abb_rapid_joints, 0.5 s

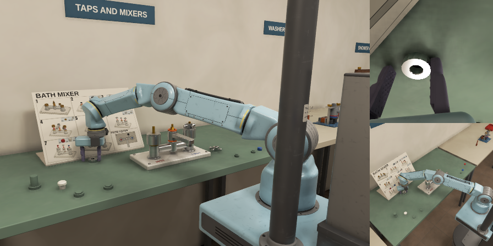R joints -21 74 17 35 -42 86 -146, 710 307 16, 0 0 -100, -46 -89 0, 49. Torso joints 532. Base. Camera -381 664 397, 80 -57 -21, -58 -82 1
MoveAbsJ [-20.7,73.8,17.0,35.4,-41.8,85.8,-146.5], vmax, fine, tool0;
g_MoveTo 48.9;
Set_torso [531.8];
Set_base [0.0,0.0,0.0];

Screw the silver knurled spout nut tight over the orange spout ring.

MoveAbsJ [-20.7,73.7,16.9,35.5,-41.9,85.7,-146.3], vmax, fine, tool0;
g_MoveTo 8.1;
Set_base [0.0,-0.2,0.0];
